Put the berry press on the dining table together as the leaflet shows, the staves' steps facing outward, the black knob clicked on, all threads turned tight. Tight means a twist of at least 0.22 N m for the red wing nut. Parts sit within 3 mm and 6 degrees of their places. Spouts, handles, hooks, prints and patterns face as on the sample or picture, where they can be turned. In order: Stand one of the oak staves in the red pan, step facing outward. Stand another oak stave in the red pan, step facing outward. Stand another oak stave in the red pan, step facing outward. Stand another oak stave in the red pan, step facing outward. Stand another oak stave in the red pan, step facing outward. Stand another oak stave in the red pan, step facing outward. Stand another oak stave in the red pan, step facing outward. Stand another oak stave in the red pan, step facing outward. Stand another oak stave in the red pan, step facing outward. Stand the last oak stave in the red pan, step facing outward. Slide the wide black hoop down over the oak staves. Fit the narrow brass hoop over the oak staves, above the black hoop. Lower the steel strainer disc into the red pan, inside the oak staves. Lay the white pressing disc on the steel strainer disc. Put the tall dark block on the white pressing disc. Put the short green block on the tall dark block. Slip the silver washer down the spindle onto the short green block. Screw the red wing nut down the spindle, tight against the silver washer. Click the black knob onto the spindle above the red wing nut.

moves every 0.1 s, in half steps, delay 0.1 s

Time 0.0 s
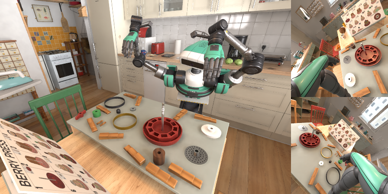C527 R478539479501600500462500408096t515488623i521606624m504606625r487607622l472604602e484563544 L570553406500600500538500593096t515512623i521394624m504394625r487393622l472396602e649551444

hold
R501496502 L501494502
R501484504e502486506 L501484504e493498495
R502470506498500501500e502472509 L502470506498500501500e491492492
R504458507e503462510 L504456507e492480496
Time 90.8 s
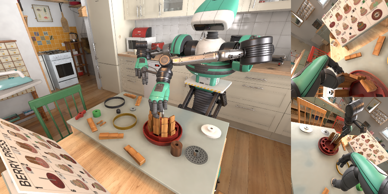C527 R496574450500600501500501400045t515517625i524577626m507577625r490541566l478539560e498553552 L510586375507600498542499591004t515466625i522448626m506446626r490458556l478458551e601524383

L500500503499502501500
L500500503497504503500
L500500503496506504500
L500500500496506504500
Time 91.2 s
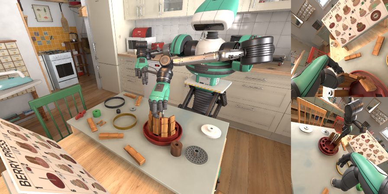C527 R496574450500600500500500400045t515517625i524577626m507577625r490541566l478539560e498553552 L510586375505600496544501590004t515466625i522448626m506446626r490458556l478458551e601524383

hold
L501502499
L500504500
L500506500
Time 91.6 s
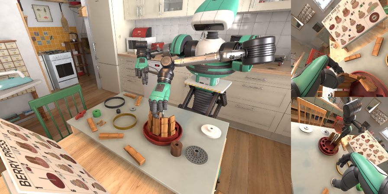C527 R496574449500600501500501400045t515517625i524577626m507577625r490541566l478539560e498553552 L510586375504600495546503589004t515466625i522448626m506446626r490458556l478458551e602524383

L500506500
L500506500
L500506500
hold
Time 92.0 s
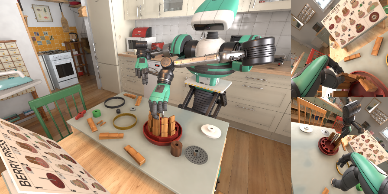C527 R496574450500600500500500400045t515517625i524577626m507577625r490541566l478539560e498553552 L510587375504600495546503589004t515466625i522448626m506446625r490458556l478458551e602524383

L501508499
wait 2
L501502499t502476492i497515493
L501498499
L501496499
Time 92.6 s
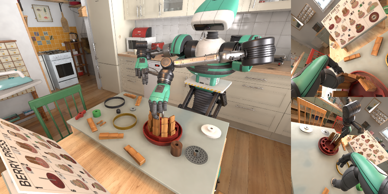C527 R496574450500600500500500400045t515517625i524577626m507577625r490541566l478539560e498553552 L510587375504600495546503589004t514466625i519448626m506446625r490458556l478458551e602525383

L501494499
L500492500
hold
hold
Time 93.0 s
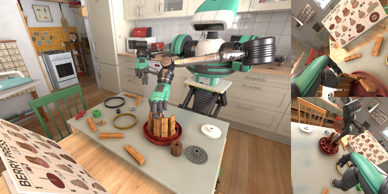C527 R496574449500600501500501400045t515517625i524577626m507577625r490541566l478539560e498553552 L510586375504600495546503589003t513466625i517448626m506447625r490458556l478458551e602524382

hold
L500500500500504500500t503476491i503517493
L499498501503508503500
L499496501506514503500
L500496503508518503500
